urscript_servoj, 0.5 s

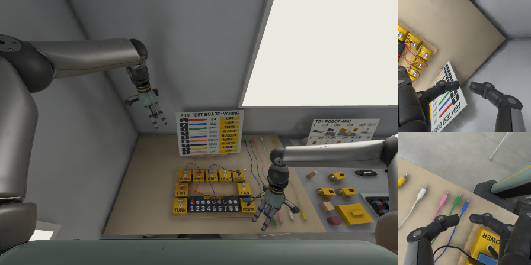R joints 82 53 -129 110 -69 -1 23, 258 -350 75, -46 -11 -88, -50 85 15, 16, tips 0 -18 129, 23 103 129, 0 16 130, -23 103 129. L joints 111 23 -124 67 -73 28 -13, 659 238 340, 0 -1 -100, 82 57 0, 16, tips 0 18 129, 23 -103 129, 0 -16 131, -23 -103 129. Torso joints 839. Base. Head 0 49. Camera 135 -1 802, 66 0 -75, 0 -100 0
servoj([1.4251, 0.9219, -2.2554, 1.9197, -1.2005, -0.0181, 0.4036]) # right
rq_move(222) # right
set_thumb([0.000, -0.018, 0.129]) # right
set_index([0.023, 0.103, 0.129]) # right
set_middle([0.000, 0.016, 0.130]) # right
set_ring([-0.023, 0.103, 0.129]) # right
servoj([1.9448, 0.3971, -2.1718, 1.1636, -1.2799, 0.4911, -0.2263]) # left
rq_move(222) # left
set_thumb([0.000, 0.018, 0.129]) # left
set_index([0.023, -0.103, 0.129]) # left
set_middle([0.000, -0.016, 0.131]) # left
set_ring([-0.023, -0.103, 0.129]) # left
set_torso([0.839])
set_base([0.000, 0.000, 0.0000])
set_head([0.0010, 0.8510])

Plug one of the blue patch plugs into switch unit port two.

servoj([1.2985, 0.8912, -2.1852, 1.8096, -1.1888, -0.0454, 0.3428]) # right
servoj([1.9444, 0.3979, -2.1714, 1.1645, -1.2795, 0.4909, -0.2259]) # left
set_base([0.000, 0.000, 0.0003])
set_head([0.0036, 0.8510])
